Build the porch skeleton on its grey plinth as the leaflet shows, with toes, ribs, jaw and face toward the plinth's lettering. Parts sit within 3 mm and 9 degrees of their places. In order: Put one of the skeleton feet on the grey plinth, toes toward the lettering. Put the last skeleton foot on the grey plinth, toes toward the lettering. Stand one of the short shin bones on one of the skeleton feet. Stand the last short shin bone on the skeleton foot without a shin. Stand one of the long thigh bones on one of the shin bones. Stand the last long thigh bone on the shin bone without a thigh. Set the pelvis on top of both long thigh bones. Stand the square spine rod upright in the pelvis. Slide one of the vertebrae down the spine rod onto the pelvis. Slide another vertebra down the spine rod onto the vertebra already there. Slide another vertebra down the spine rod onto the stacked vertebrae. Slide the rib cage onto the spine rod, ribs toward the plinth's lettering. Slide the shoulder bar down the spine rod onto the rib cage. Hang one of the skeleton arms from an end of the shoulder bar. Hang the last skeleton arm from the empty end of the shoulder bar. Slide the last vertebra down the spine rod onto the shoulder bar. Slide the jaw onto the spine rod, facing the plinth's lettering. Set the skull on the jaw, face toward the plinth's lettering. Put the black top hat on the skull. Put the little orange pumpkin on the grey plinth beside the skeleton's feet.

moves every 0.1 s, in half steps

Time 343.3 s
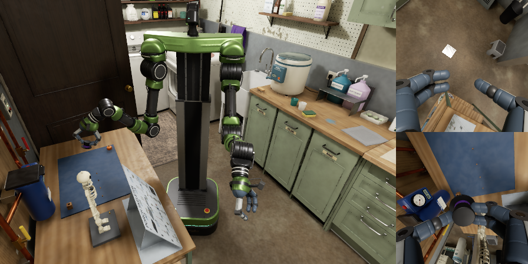C534 R353686492475593473592531522025t500480627i512522630m488521630e423700557 L548676377528585455445476420040t500529629i512472631m488472630e545668496

R557416366494468500500
R557420364498468498500
R557422364502470498500t500511496i500488494m500489494
R557424362504470496500
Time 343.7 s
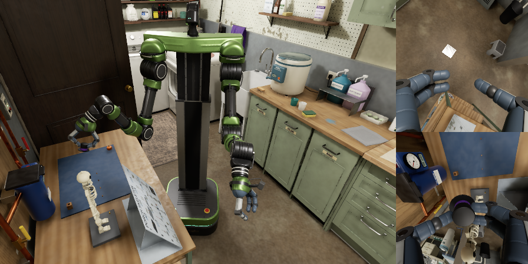C534 R362673468480593468587531538025t500479628i512522630m488521630e416694539 L548676377528585455445476420040t500529629i512472631m488472630e545668496

R559426360508472494500
R559430358514474491500
R558434356522474489500
R558442356529476485500
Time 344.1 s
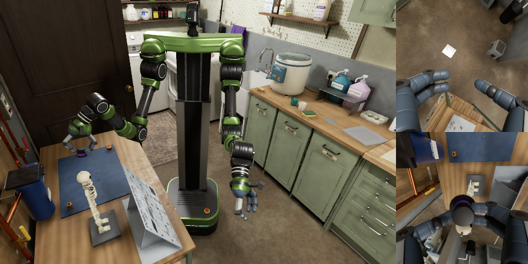C534 R371662444489596473581524553026t500479628i512522630m488521630e413681517 L548676377528585455445476420040t500529629i512472631m488472630e545668496

R557460362537478483500
R549482376543480482500
R537508413539486484500
R522526449532492489500
